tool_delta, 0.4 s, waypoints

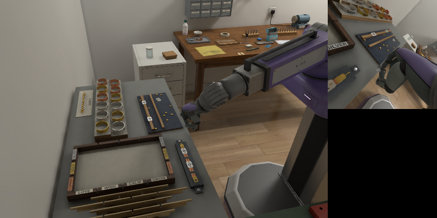R 96 614 777, 1 100 1, -52 0 86, 0, tips 17 34 104, 19 61 104, 7 33 77, -8 30 70, -18 31 62. Base. Camera 652, -1 56 83, 100 1 0

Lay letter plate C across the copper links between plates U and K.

R507503498499502453501t500501499i501496498m500500500r500500499l501500501 B499499500
